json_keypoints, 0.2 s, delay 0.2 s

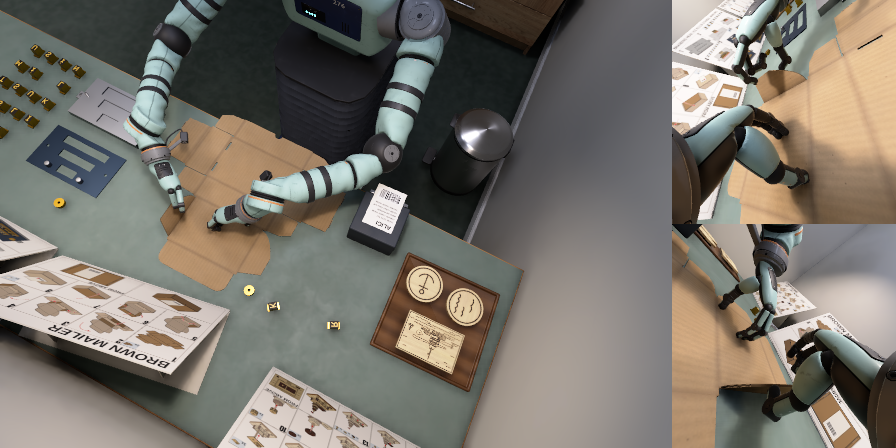R 678 -91 47, 38 34 -86, 48 72 50, 31, tips 13 10 91, 13 70 91, 5 37 62. L 648 29 14, 1 -1 -100, -57 82 -1, 54, tips 11 -4 104, 17 -68 105, 4 -73 105. Base. Camera 888 358 1022, -34 -10 -93, -47 88 8
{"right": {"points": [631.8, -132.5, 150.0, 665.4, -109.7, 34.3, 689.7, -73.3, 59.6], "thumb": [13.0, 10.1, 90.7], "index": [13.2, 69.8, 91.2], "middle": [5.2, 36.7, 62.4]}, "left": {"points": [647.4, 30.0, 134.2, 626.9, 59.7, 13.8, 669.7, -1.2, 14.5], "thumb": [11.4, -3.6, 103.9], "index": [17.2, -68.3, 104.9], "middle": [3.9, -72.9, 104.6]}, "base": [0.0, 0.0, 0.000]}

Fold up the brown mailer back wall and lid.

{"right": {"points": [644.9, -128.0, 153.1, 665.2, -95.8, 36.4, 685.8, -56.3, 62.3], "thumb": [15.1, 9.7, 90.5], "middle": [5.2, 36.8, 62.4]}, "left": {"points": [647.4, 31.3, 118.7, 626.5, 61.3, -1.7, 670.0, -0.7, -0.8], "thumb": [12.4, -5.4, 104.4], "index": [18.0, -74.3, 105.1], "middle": [3.8, -73.9, 105.0]}, "base": [-0.1, 0.0, 0.000]}
